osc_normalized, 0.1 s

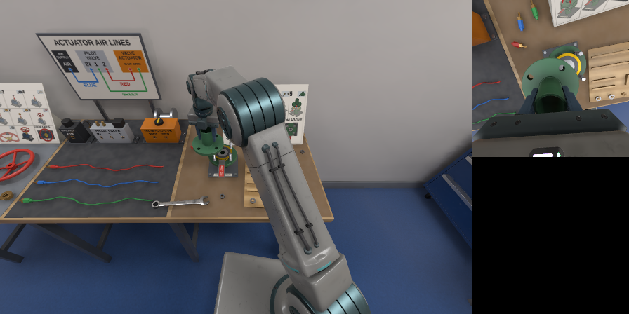R 559 360 204, 0 1 -100, -1 -100 -1, 47. Base. Camera 2 162 741, 65 9 -75, 14 -99 0

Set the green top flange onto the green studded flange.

[0.035, -0.080, -0.021, 0.003, 0.001, -0.017, 0.32, 0.000, 0.000, 0.000]
